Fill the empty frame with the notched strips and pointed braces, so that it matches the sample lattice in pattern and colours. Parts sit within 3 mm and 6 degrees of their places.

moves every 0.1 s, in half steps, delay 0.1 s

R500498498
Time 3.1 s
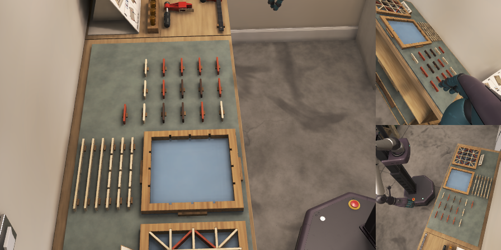C550 R576746584500600500409500459096t515488623i521606624m504606625r487607622l472604602e634644536

hold
Ri501500500r500489501l500498501
Ri502500500m501500500r500458494l502476507
Rm502500500r502436467l506446496
Rm502500500r503448447l507438468
Ri501500500r502476456l504462454
Rl502488462
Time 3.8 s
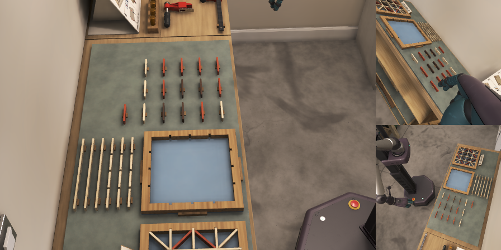C550 R576746584500600500409500459096t515488623i523606624m506606625r490540581l478542587e634644536

Rl500500484
Rr500501495l501500494
Rr500500498l500500498 B502502498
Rr500500498 B509508492
Rr500500498 B518516483
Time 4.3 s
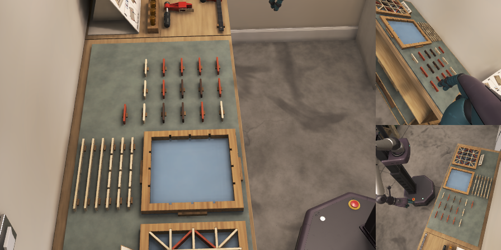C550 R576746584500600500409500459096t515488623i524605624m506606625r490540568l479539560e634644534

Rr500500498 B527524474
B535530467
B542535462
B546539457
B550542454
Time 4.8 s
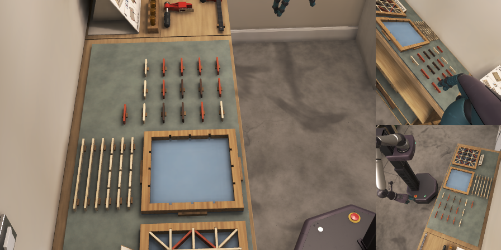C550 R578746573500600500405500470096t515488623i524605624m506606625r490540566l478539560e630644515

R500500498 B552543452
B552543452
B549541453
B546539456
B541535461
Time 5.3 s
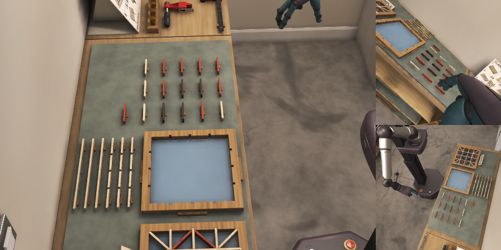C550 R579746556500600500401500487096t515488623i524605624m506606625r490540566l478539560e620644491

B535530468
B527523475
B518516482
B509508490
hold
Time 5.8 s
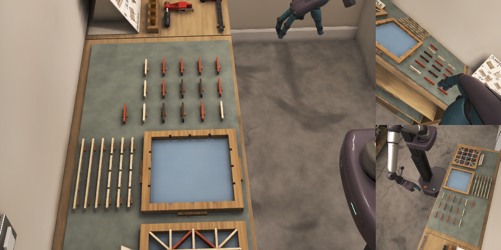C550 R578746546500600500400500497096t515488623i524605624m506606625r490540566l478539560e614644479

hold
hold
hold
hold
R483494484t500506501i500491501m500493500
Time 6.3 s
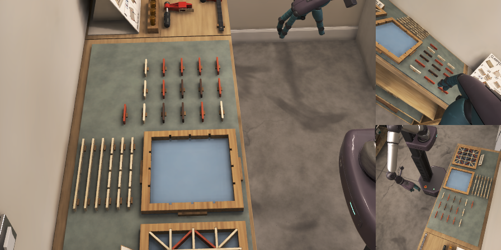C550 R579746546500600500400500497096t515488623i524605624m506606625r490540566l478539560e614644479

R463490472t500512501i500485501m500488500
R432482452t500513501i500486500m500488500
R409478435t500513500i500489500m500488500
R394474426t500512500i500488500m500488500
R391474424500500502500t500513500i500487500m500488500
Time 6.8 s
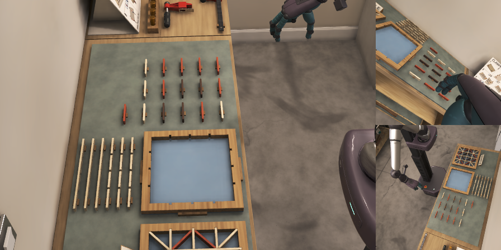C550 R566744538500600500400500497070t515504624i524587625m506591625r490540566l478539560e608638473

R393474424t500513500i500488500m500488500
R393474422t500511500i500488500m500488500
R393472422t500510500i500488500m500488500
R391472422t500509500i500488500m500488500
R391472424t500509500i500495500m500488500
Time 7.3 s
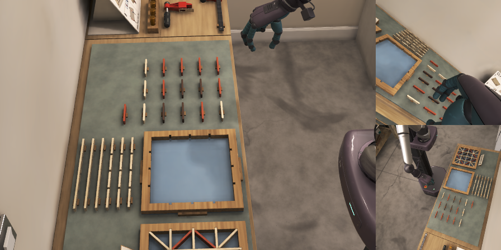C550 R542738521499600500400499497034t515521624i524568626m506572625r490540566l478539560e600631464

R393474424502500502500t500510500i500495500m500495500
R393474424t500504500m500495500
R393474422t500504500
R393472422t500502499i500498499m500498499
R393472422t501510497i499495498m500495498r500501498l501501498
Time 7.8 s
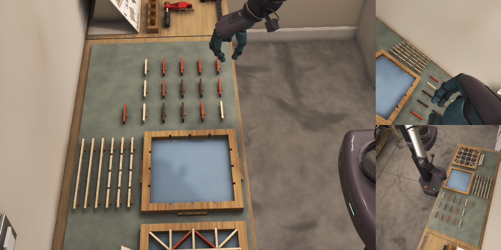C550 R517732505499600500400499497016t515530625i524561626m506562626r490540566l478539560e591627456

R393472424500500502500t500503499i500498499m500498499r500501500l501500500
R393474424t500507498i500497499m500496499r500500498l501500499
R392472426t501510497i499495499m500495498r500500497l500500497
R393474424t501511497m500495498l501500497
R393472424t499492503i500505502m500504502r500500502l500500502
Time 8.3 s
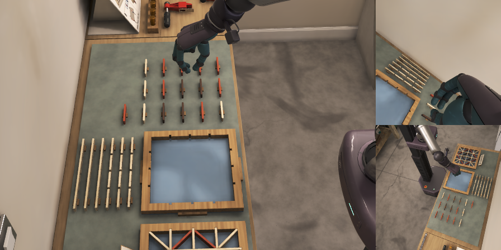C550 R493726488498600500400498497000t516542621i523555624m506556623r490540563l479539557e581627450

R395474422500500502500t499490504i501506502r500500502l500500502
R395472424r500500502l500500502
R395472424r500500501l500500501
R395472424502500502500t500499500
R398474425
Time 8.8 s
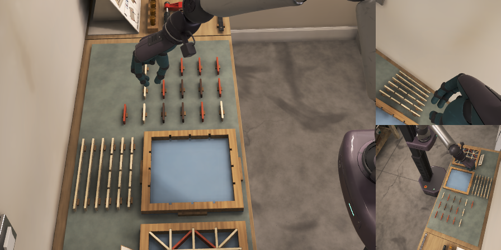C550 R469721472498600500400498497012t515534625i523560625m506561625r490540566l479539559e567630443

R414478438
R438484453
R466490475500500502500
hold
hold
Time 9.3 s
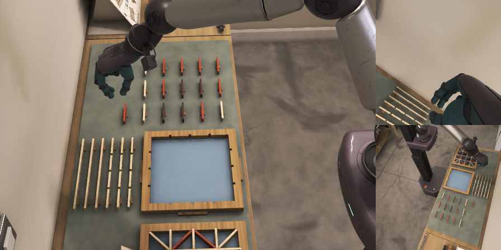C550 R453717461497600500400497497012t515533624i524560625m506561625r490540566l479539559e559633438

hold
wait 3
R504498501
R506496501
hold
hold
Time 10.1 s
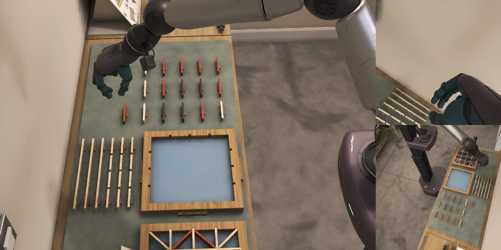C550 R453717461497600500400497497012t515533624i524560625m506561625r490540566l479539559e560632438

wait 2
R502502498
R502510498e497512495
R502520498e497522495
R504530501e499534496
R504538501e500542498
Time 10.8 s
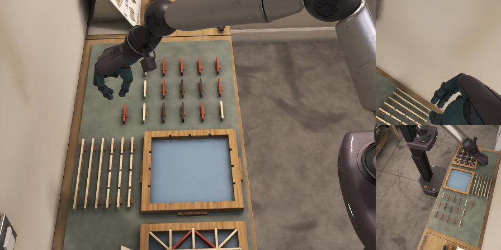C550 R453719461497600500400497497012t515533624i524560625m506561625r490540566l479539559e559635437

R504546501e498550500
R502554500e498554502
R502562500e495556503
R502562500e495556503
R502556498e498554502
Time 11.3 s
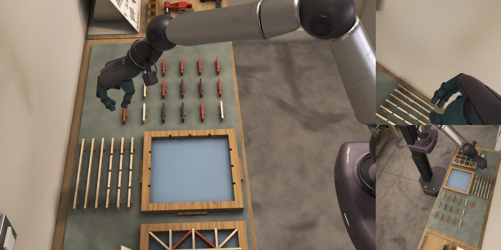C550 R453731461497600500400497497012t515533624i524560625m506561625r490540566l479539559e559647438

R502550498e498552500
R502548498e498552500
R502550500e498552500
R502548500e500552500
R502550500e500552500
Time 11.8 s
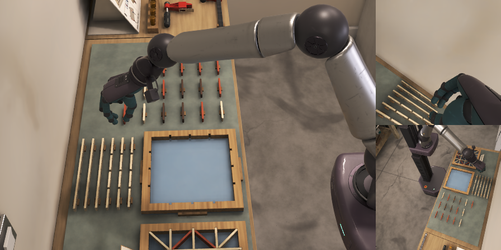C550 R453743461497600500400497497012t515533624i524560625m506561625r490540566l479539559e559658438

R504548501e500552500
R504550501e500552500
R502548500e500552500
R502552498e498552500
R502550498e498552500
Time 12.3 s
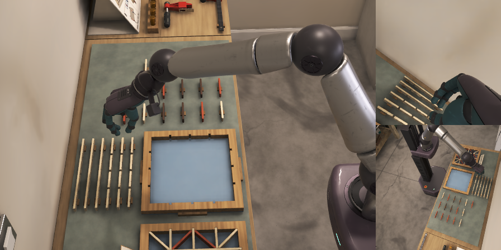C550 R453755461496600500400496497012t515533624i524560625m506561625r490540566l479539559e559670438

R502548498e498552500
R502548500e500552500
R502548500e500552500
R502550500e498552500
R502550500e498552500
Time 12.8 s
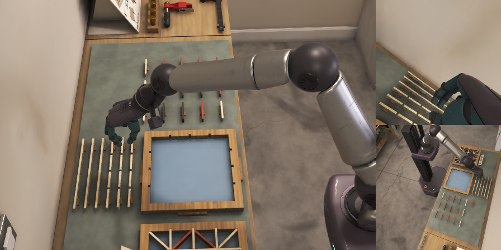C550 R453766461497600500400497497012t515533624i524560625m506561625r490540566l479539559e559681438

R502550500e498552500
R502550498e500552500
R502548498e500552500
R502550498e500552500
R502550500e498552500
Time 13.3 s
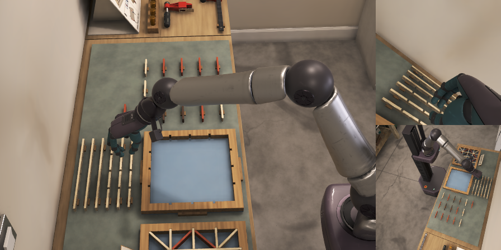C550 R453777461497600500400497497012t515533624i524560625m506561625r490540566l479539559e559693438

R502548500e498550500
R502546500e498550500
R502546500e500550500
R502546500e500550500
R502542500e500548498
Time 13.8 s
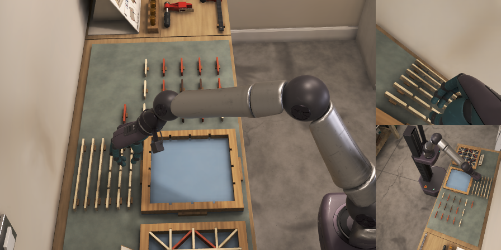C550 R453788461497600500400497497012t515533624i524560625m506561625r490540566l479539559e559704438

R502534500e503546496
R502526498e503536496
R502516498e500522498
hold
hold
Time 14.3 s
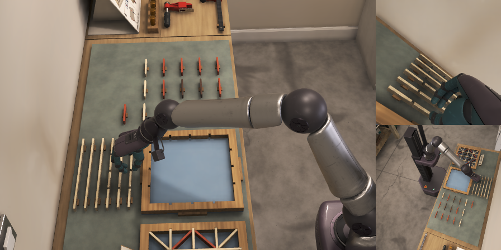C550 R453795461497600500400497497012t515533624i524560625m506561625r490540566l479539559e559710437

R502500500
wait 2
R500512502
R499526504
R499538504500502500500
R500540502
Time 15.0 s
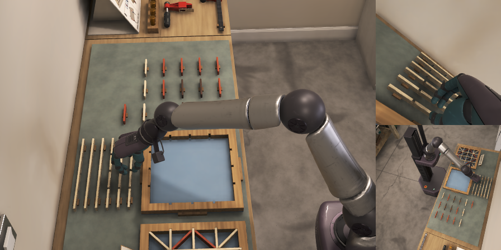C550 R453799461497600500400497497012t515533624i524560625m506561625r490540566l479539559e558712438

R502534500
R502524500t500505500i500495500m500495500
R502516500
Rt500505500i500494500m500494500
Rt500505500i500494500m500494500
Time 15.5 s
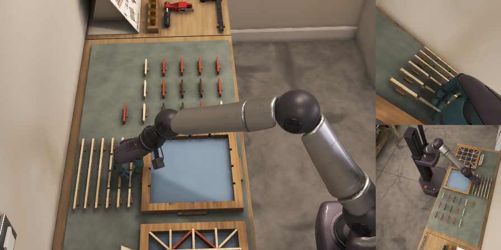C550 R453804462497600500400497498004t515537625i524556626m506556626r490540566l479539559e556713440

Rt500502499i500498499m500499499
Rt501508497i499496498m500497498r500500499l500500499
Rt502515494i498494497m500495496r500500497l501500497
R502492500t502518493i498492497m500492496
R502484500r500500497l501501497
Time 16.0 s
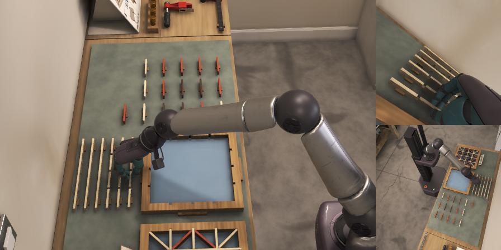C550 R453804462497600500400497498001t515539624i524555626m507555625r490540564l479539557e556713440

R502472500i498491496m499492496r500500497l501501497
R506464499
R522458500r500500497l500500498
R545458501
R581464504502500500500r500501497l500500498
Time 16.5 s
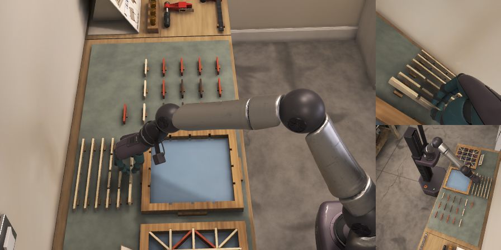C550 R456797462497600500400497498001t515539624i524555625m506555625r490540560l479540554e561710438

R611472503
R630484503504500501500
R638492504r500501498l500501499
R636498504
R636500504502500500500
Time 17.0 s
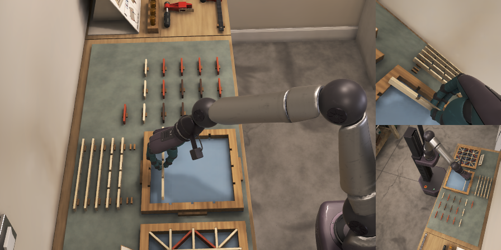C550 R483793463496600502400496498001t515539624i524555625m506555625r490541557l479541552e582699434

R636504504r499501499l500501499
R631506505502500498500
R611512505502500498500
R581514504
R545512501
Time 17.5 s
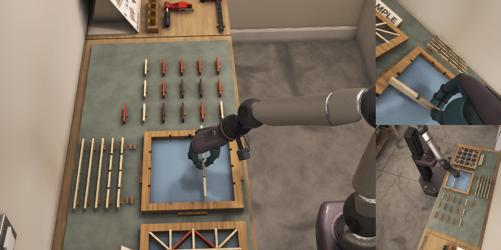C550 R509795463495600504400495498001t515539624i524555625m506555625r490542556l478542551e598694425

hold
R504502501
hold
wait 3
R502502500502500500500
R502506500506500501500
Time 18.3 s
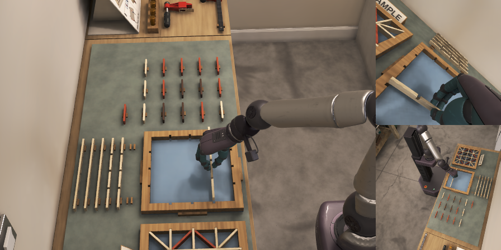C550 R511796464496600504400496498001t515539624i524555625m506555625r490542556l478542551e599694424

R502510498508502502500
R502512498508502502500
R504512499
R508508500
R511506498
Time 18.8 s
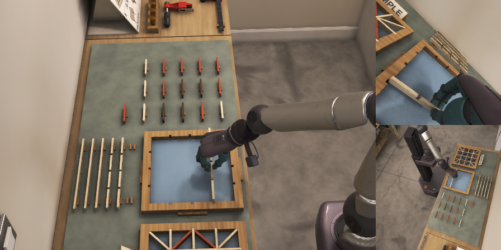C550 R511798464495599509400495498001t515539624i524555625m506555625r490542556l478542551e599694424

R509504496496500499500
R503504494492500500500
R498506498490500500500
R494506499492500500500
R494504499
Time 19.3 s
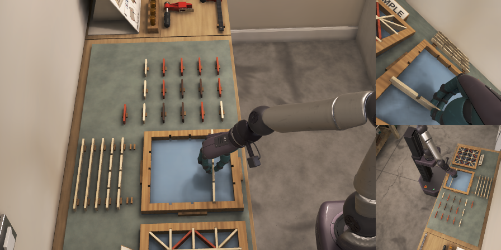C550 R512800463495600505400495499001t515539624i524555625m506555625r490542556l478542551e598694425

R494504499
R500504500
R506506501
R506508501
R502510502
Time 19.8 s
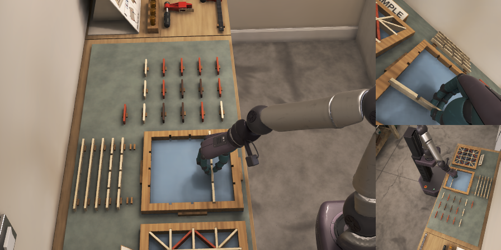C550 R512801463495600503400495499001t515539624i524555625m506555625r490542556l478542551e598695427

R502512502
R502514502
hold
hold
hold
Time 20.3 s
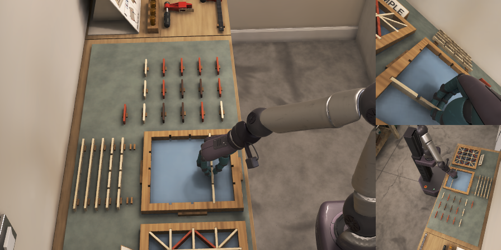C550 R511803463495600503400495499001t515539624i524555625m506555625r490542556l478542551e597695428

hold
Rt501508497i499496498m500496498
R502498500t499500500i500499500m500499500
Rt500498500i500502500m500502500
R502496500t500496500i500504500m500504500
R502492500
R500486500
R500476500i500502500m500502500r500498503l500499501
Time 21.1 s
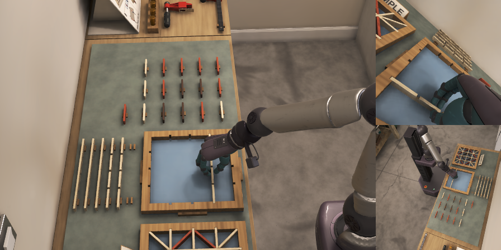C550 R512802463495600503400495499010t515535624i524559625m507559625r490542556l478542551e597695427

R498468500t500499500r500498506l501498505
R482464499l500499504
R460464498498498500500t500499500l500499503
R429474498r500500502l501498503
R405484498r500500502
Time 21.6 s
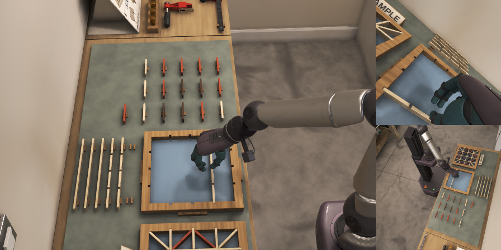C550 R505795463495600503400495498012t515534624i524560625m506561625r490540562l478539556e596695427

R385492496l501499503
R373496495498500500500r500500502
R366498496r500500502
R366500496r500500502l500501501
R367500494
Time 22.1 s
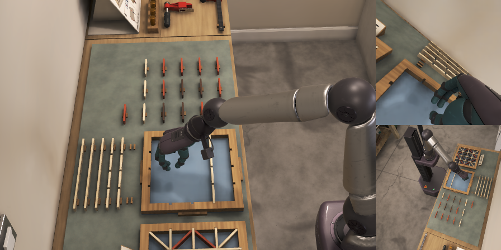C550 R477794462496600501400496498012t515534624i524560625m506561625r490540565l479538559e578701435

R369498495l500501501
R374498496498500500500
R387500496
R407504496
R431504497
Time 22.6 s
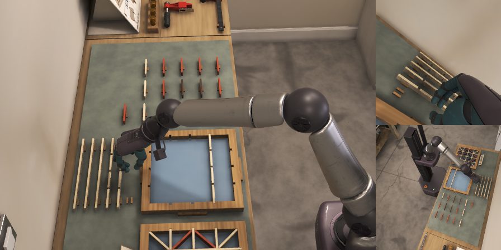C550 R450795461497600500400497498012t515534624i524560625m506561625r490540566l478539560e557712438

R462502499
hold
hold
hold
R502512500500500502500
R502526500
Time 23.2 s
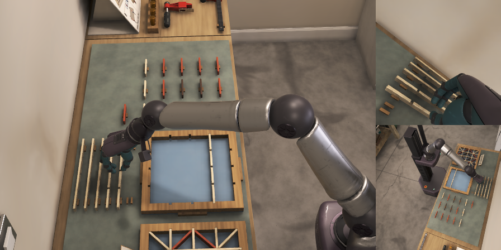C550 R445795461497600500400497498012t515534624i524560625m506561625r490540566l478539560e553715438

R502536500
R500534498
R500528500
R502524500t500503500i500496500m500495500
R504514501
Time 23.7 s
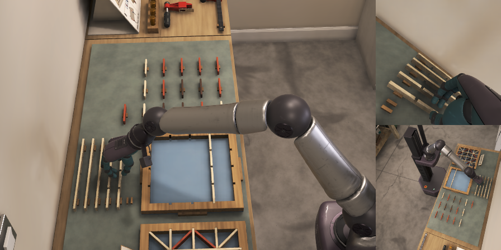C550 R445802461496600500400496498012t515534624i524560625m506561625r490540566l478539560e552717440

R502508500i500496500m500495500
Rt500503501i500495500m500495500
R502500500m500495500
Rt500498500i500495500m500500499
Rt500505498i499499499m499498498
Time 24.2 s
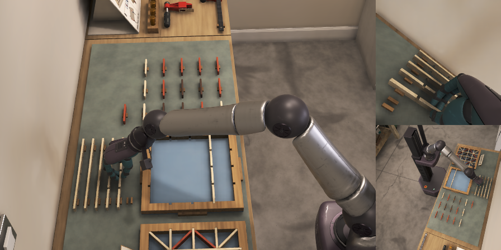C550 R445804461496600500400496498004t515536625i524554626m507554626r490540566l478539560e551717440

R502492500t501512496i499496498m499495497r500500498l501500498
R502484500t502519494i498494497m499492497r500500497
R502470500t502518494i498492497m500491497l501500497
R506462499m500491496r500500497
R520458500t502516494i498491497r500500497l501500497
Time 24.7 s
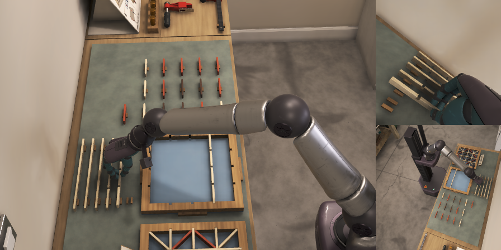C550 R445801462496600500400496498001t515538624i524554625m507554626r490540563l479539557e553716439

R541458500
R569464503502500500500r500500497l500500498
R591474503l500500498
R611486503502500500500
R622494503502500500500r500501498l500501498
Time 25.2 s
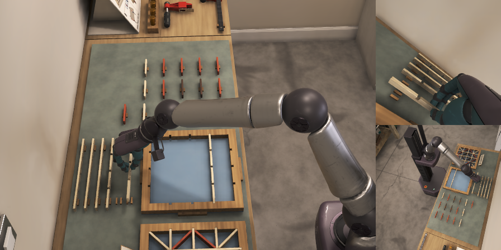C550 R458794462496600501400496498001t515538624i523554626m507554626r490540559l479539554e566707437

R626498504
R626500504504500501500
R620502503r500501499l500501499
R611506503
R591512502502500498500
